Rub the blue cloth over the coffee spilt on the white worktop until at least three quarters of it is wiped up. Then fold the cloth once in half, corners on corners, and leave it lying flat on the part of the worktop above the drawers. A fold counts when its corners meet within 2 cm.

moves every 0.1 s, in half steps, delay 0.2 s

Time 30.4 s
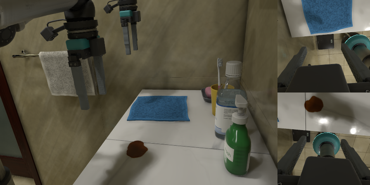C521 R471544360500600500471500404080e433494305 L493532444500600500473500404080e429468466

hold
L500500502
L500500508500498500500
L498498519500496498500
L496498529499492496500
L494500540499490496500
L494504548499488494500e474514524
L490508553499486494500e471520526
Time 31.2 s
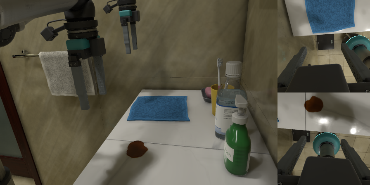C521 R471544360500600500471500404080e433494305 L492531449501600500477500403080e426470469

L487512554499484494500e469530529
L486520550497484495500e469536529
L487530546495486495500e473546528
L489538537493488497500e478552523
L493544524493490497500e485556517
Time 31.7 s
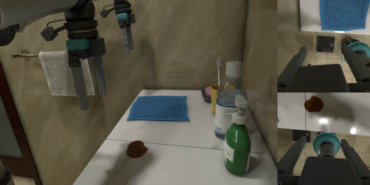C521 R471544360500600500471500404080e433494305 L489535463507600498490499400080e417480477

L498548509493492497500e491566514
L505548493491494498500e498568509
Re498500500 L512548479491498498500e508562500
L519548465493502497500e515564493
L527540454493504495500e522556487
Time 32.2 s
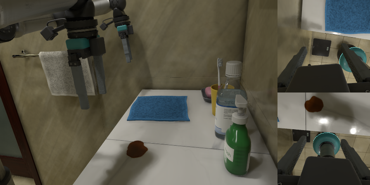C521 R471544360500600500471500404080e433493305 L488546467510599492498492400080e415493480

L530532445495506495500e529550482
L534522438497510495500e534544477
L536514435497510495500e538534474
L534508438499510494500e535530472
L531502443501510494500e530520476
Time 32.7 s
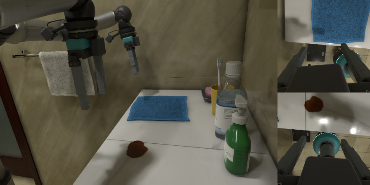C521 R471544360500600500471500404080e433494305 L495556454513598485492486401080e422508476

L528498447501510494500
L524494456501508494500
L519494463501506494500
L511494475501504496500
L506498489e505496497
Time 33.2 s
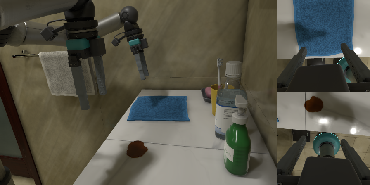C521 R471544360500600500471500404080e433494305 L504557438518597484482487402080e432515468

hold
hold
R490514463495500485500 L514530489507500503500
R481530426492500471500 L530560477515500503500
R476536413491500467500 L533570471515498503500
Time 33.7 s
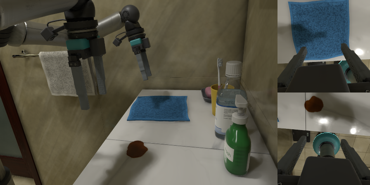C521 R471544360500600500471500404080e433494305 L505556435519597484481488403080e433514467

R477532419491500467500 L529568480513498503500
R478528431492498471500 L520562488509500502500
R481524439493498477500 L514552489504500499500
R486518452494500481500 L509540492
R489514466495500485500 L507532496502500500500
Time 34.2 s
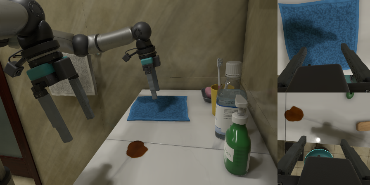C521 R465553337531595492472501404080e420498279 L513575429515599496481499402080e441523455

R494508481 L505518497
L502506498
R500500500
hold
L500500500
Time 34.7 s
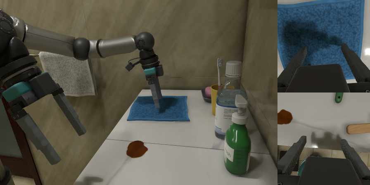C521 R463556331539591489472501404080e416500275 L514581428515599497482500402080e442525453

L500504500
L500508500
L500512500
L500512500
L500512500
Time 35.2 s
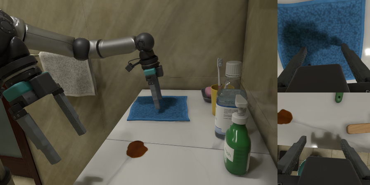C521 R463555331539591489472500404080e416499275 L514582429515599497482500402080e442525453

L500512500
L500512500
L500512500
L500510500
L500510500
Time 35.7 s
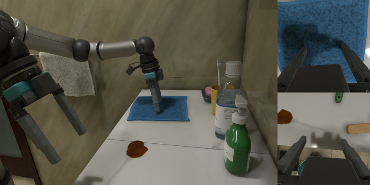C521 R463555331539591489472500404080e416499275 L514585429515599497482500402080e441526453

L500500500
hold
hold
hold
hold
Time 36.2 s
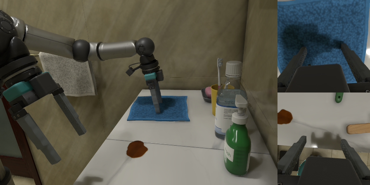C521 R463556331539591489472500404080e416499275 L514586429515599497482500402080e441526453

hold
L499502496
L494504481
L490506461
L485506448
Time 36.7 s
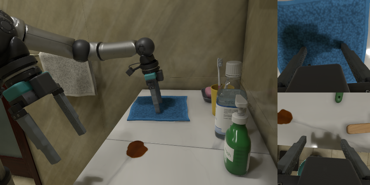C521 R463555331539591489472500404080e416499275 L514586428515599497482500402080e441526453

L483508436
L479508429498502502500
L477508419498504502500
L476508415500504500500
L475508409500504500500
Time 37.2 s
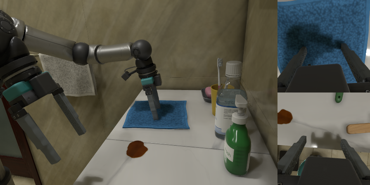C521 R463555331539591489472500404080e416499275 L510586412515599497481500402080e443530447

L472508406498504502500
L472508404498504502500
L472508404
L473508408500504500500
L476508411
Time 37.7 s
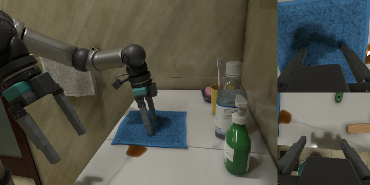C521 R463555331539591489472500404080e416499275 L504586390515599496478500402080e446534438

L477508419498504502500
L479508427
L480508435
L482508442500502500500
L488508460
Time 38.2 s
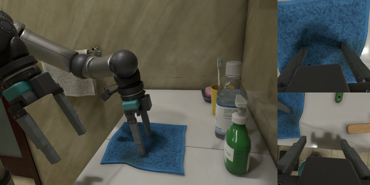C521 R463555331539591489472500404080e416499275 L498586368515599496475500403080e449536423

L499508496
L509510533
L516510560
L518510570
L518510566
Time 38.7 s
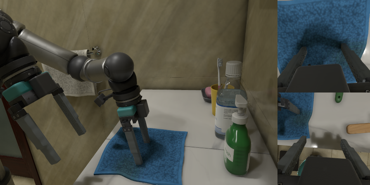C521 R463555331539591489472500404080e416499275 L497586364516599496474500403080e449537422

L514510548
L502510510
L490510473500500502500
L480510445
L478510433
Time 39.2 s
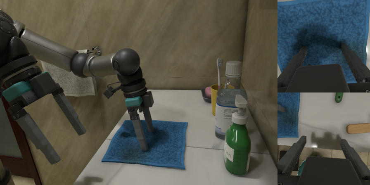C521 R463555331539591489472500404080e416499275 L500586375516599496475500403080e448536427

L479510437
L484508454
L497508495
L509510533
L517510564
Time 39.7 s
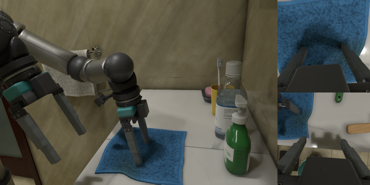C521 R463555331539591489472500404080e416499275 L496586360515599496474500403080e449537418

L523510581
L524510585
L523512581
L519512572
L514508558
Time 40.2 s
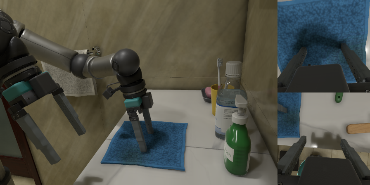C521 R463555331539591489472500404080e416499275 L501586377515599495474499403080e447536431

L507498535
L503488514
L503468504
L500454502
L500470500
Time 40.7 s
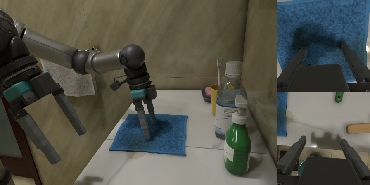C521 R463556331539592489472500404080e416499275 L503584387515599496474499403080e447534435

hold
hold
L500500500
R502504508500500500460 L503498495500500498460
R508518541500498500460 L519496476500500498460
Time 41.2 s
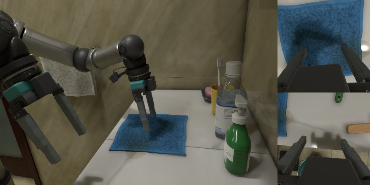C521 R463555331539591489472500404080e416499275 L504579387515599496474499403080e448533435

R517530572500496500460 L534496456499498496460
R522538585500494500462 L540498447499496496460
R519540584 L538498447499496496468
R523542581500496498500 L537500450499498494500
R528544578 L537504452
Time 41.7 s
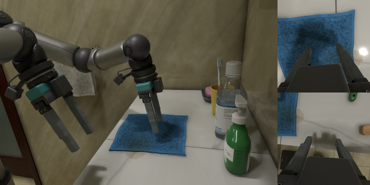C521 R467562346539592490475500403046e427505290 L511578377517598495476500403049e452530423

R531548571502496500500 L532506457499498496500
R531550563 L527508462
R529546551 L523510471
R526538539 L519510476
R522532528 L516510478
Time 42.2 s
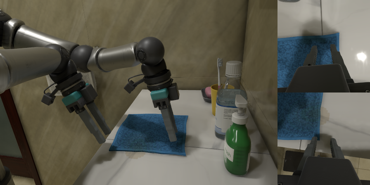C521 R475575366539591491477500403031e433512309 L520580366520598495477500403030e455526409

R519524521 L513510483
R510512510 L506506491
hold
hold
R500502498 L498502502
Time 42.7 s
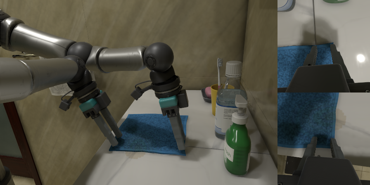C521 R479582372539591491478500403031e433515315 L523582361520598495477500403030e456524403

R503510493 L495512503
R506518489498500500500 L491518504
R508518488 L493518504
R505514495 L496514503
R503512495 L498512500
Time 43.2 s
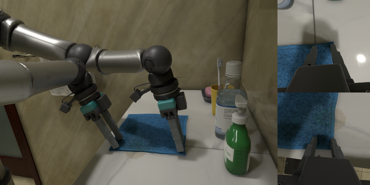C521 R480584370540591491478500403030e433516314 L521585362521598495477500403030e455526405

R501510496 L500510500
R501508496 L502510500
L502510500
hold
hold
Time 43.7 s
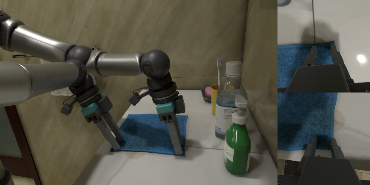C521 R480584370540591491478500402030e433516314 L521586362521598495477500403030e455527404

R499508496498500500490 L500510500500498500490
R499508496498500500490 L500510500500498502490
R500508498500500502490 L500510502500500502490
R500510498500500502490 L498508500500500502490
R500510498498500502491 L498508500500500502491
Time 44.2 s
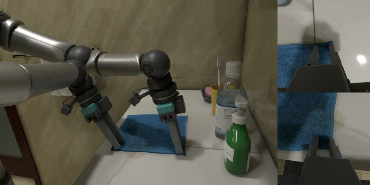C521 R480584370541591491478500402018e433516314 L521586362521598496478500402018e455527404

R500508498498500502494 L498510500500500502494
hold
hold
R499488504500500502500 L500486508
R502468510502500502500 L501460516
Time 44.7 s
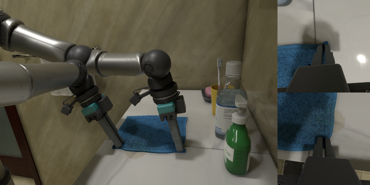C521 R481584370540591491478500402005e433516314 L521586362520598496478500402005e455526404

R504452522506500499490 L507442523
R505448525508500498500 L508436529500502500500
R507450533512502498500 L510442541
R511456543518500496500 L510452551
R511472555522500496500 L512470559
